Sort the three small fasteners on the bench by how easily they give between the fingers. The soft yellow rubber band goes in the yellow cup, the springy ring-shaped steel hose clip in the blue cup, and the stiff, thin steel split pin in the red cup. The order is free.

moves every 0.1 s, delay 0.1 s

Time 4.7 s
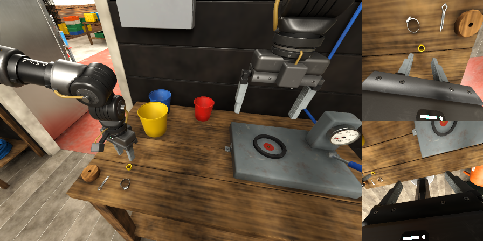C539 R550555317500600500598500482110e597489276 L451618333500600500413500549046e396525321

L501502497
hold
hold
L499509498
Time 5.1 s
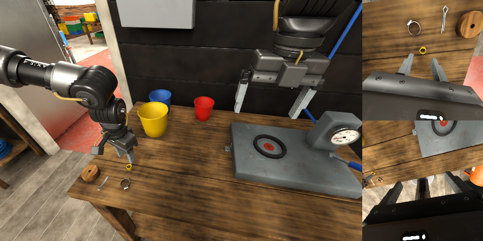C539 R550555317500600500598500482110e597489276 L452619331500600500414500551046e397525321

L499519497499501500500
L498528497
L499529498
L499524499
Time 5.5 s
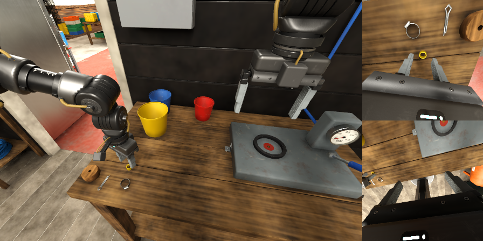C539 R550555317500600500598500482110e597489276 L452626330500600499414500551046e397529323

L500517499
L500509500
hold
hold
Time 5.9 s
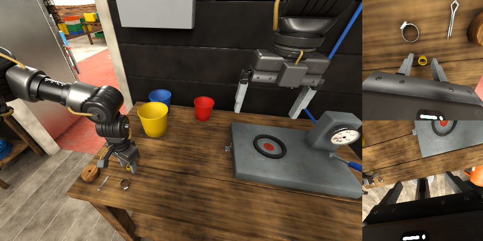C539 R550555317500600500598500482110e597489276 L451633330500600499414500551046e398535325

L500499500500500499466
hold
hold
hold
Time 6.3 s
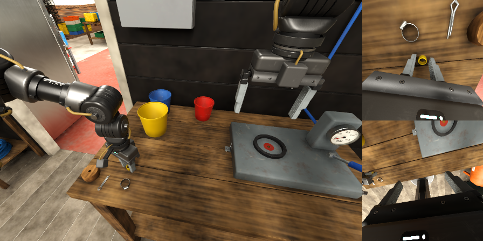C539 R550555317500600500598500482110e597489276 L451632330500600499414501551034e397535325

hold
hold
hold
hold
L501490500
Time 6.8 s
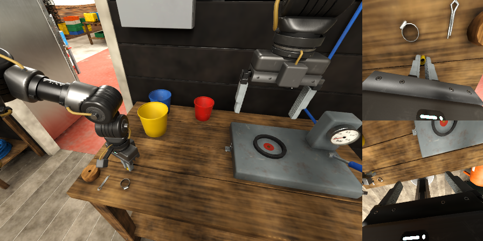C539 R550555317500600500598500482110e597489276 L451632330500600499414501551014e397535325

L501478502500501500500
L504464511501506500500e503473492
L507457522500512501500e508468492
L512453533500516500500e514468494
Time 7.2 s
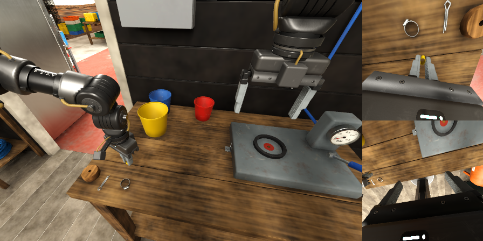C539 R550555317500600500598500482110e598489276 L452623333500600500417500556014e397530323

L514457538500517500500
L515461543501517500500
L516463546501518500500
L516466548500517501500
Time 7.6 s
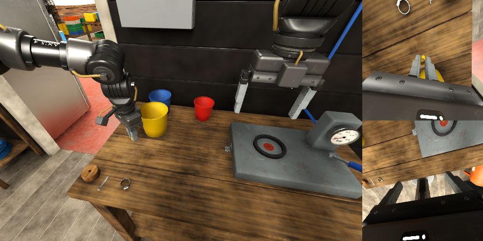C539 R550555317500600500598500482110e597489276 L458606349500600500432500573014e404519322

L517468550500518501500e543483505
L518473551501518500500e548485505
L518477552501518500500
L517486552501516500500
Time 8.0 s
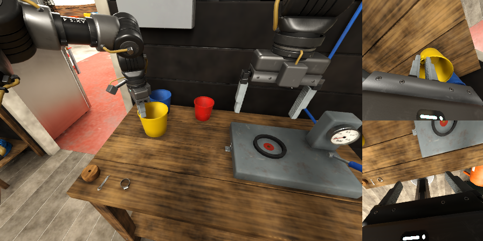C539 R550555317500600500598500482110e597489276 L465593368500600500452501588014e420512324

L515496548501515500500
L511508534501511501500
L506515518501506501500
L501513507
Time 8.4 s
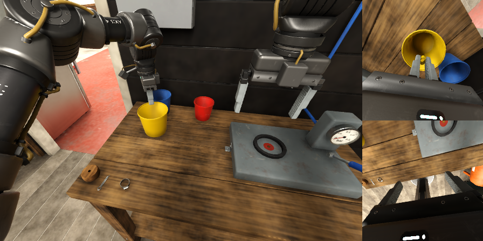C539 R550555317500600500598500482110e597488275 L470592384500600500468500595014e441515327

L499506502
hold
hold
hold
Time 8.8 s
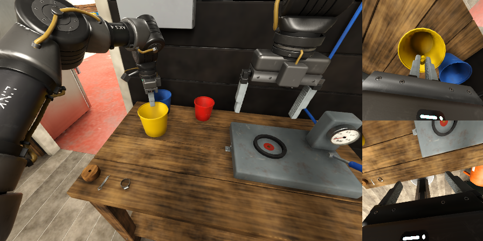C539 R550555317500600500598500482110e597489276 L470595386500600500469500595014e443517329

hold
L500509499
L500520498
L500535498
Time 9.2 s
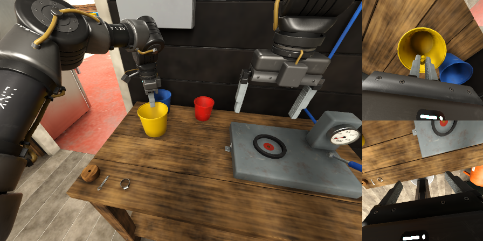C539 R550555317500600500598500482110e597489276 L470597385500600500469500595014e442518329

L500543500500501499500
L500547500
L500542500500500500500
L500531499
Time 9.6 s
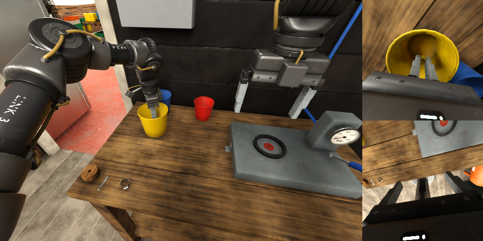C539 R550555317500600500598500482110e597489275 L470614385500600500470500595014e438527332

L501521499500500500520
L500510500
hold
hold
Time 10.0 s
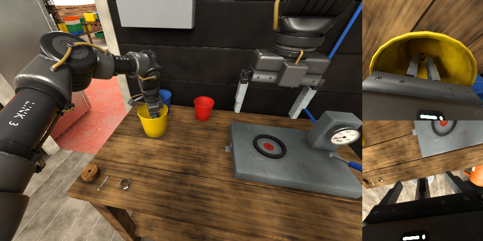C539 R550555317500600500598500482110e597489276 L470621385500600500470500595029e438533334

hold
hold
L500489500
L500477500
L501462500
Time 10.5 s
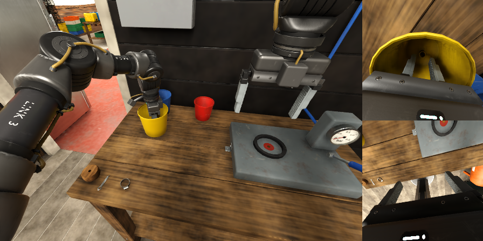C539 R550555317500600500598500482110e597489276 L470620385500600500470500595034e438532334

L501453499
L499451497
L497459495500502500500
L494472489500509500500
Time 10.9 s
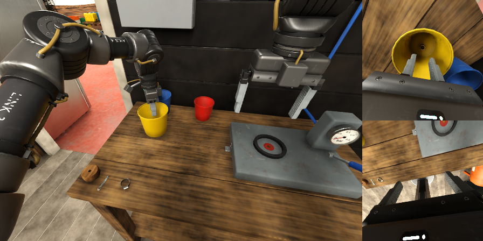C539 R550555317500600500598500482110e597489276 L470603385500600500470500595034e439523331

L490483483500516500500
L487491479500520500500
L487495477500520500497
L488498476499520500500
